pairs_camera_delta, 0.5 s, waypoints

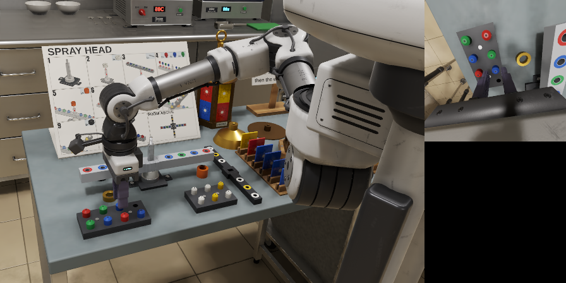R -200 123 907, -9 89 45, -45 -44 78, 26. Base. Camera 590, 9 -88 -46

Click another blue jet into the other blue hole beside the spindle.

position x=-3 y=+14 z=+8 rotation rx=+0.1 ry=+0.0 rz=+0.1 | base forward=+0 left=+0 turn_left=+0.0
